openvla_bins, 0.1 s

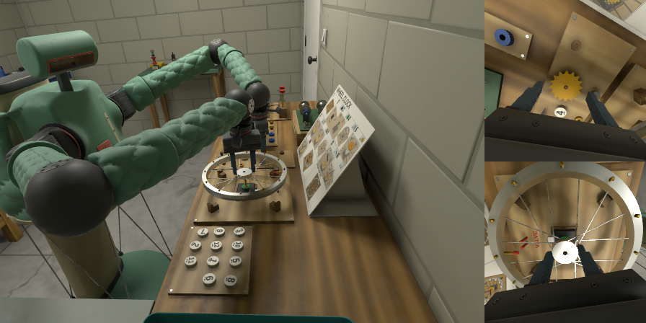R 5 24 932, 8 87 48, -99 13 -6, 47. L 75 -57 1170, 9 87 48, 11 47 -88, 84. Base. Camera 559, -8 -87 -48

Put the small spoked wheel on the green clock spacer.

129 129 127 128 128 128 86 128 128 128 128 128 128 195 128 128 128
